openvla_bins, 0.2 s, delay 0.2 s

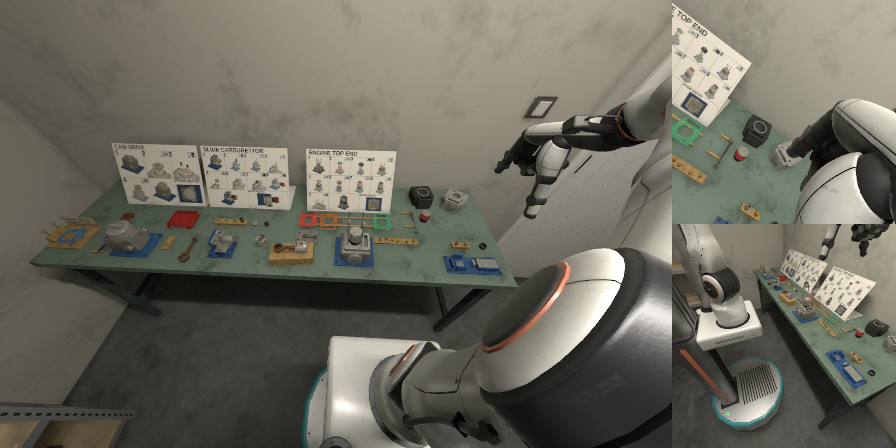R 426 -91 536, 0 65 76, 5 -76 65, 97, tips 21 -16 175, 22 143 178, 8 63 112, -14 56 101, -31 53 96. Base. Head 3 49. Camera 1634, 0 -65 -76

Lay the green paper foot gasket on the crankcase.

123 129 139 128 122 121 164 128 136 129 128 120 129 128 128 128 128 128 126 128 128 128 128 128 128 128 128
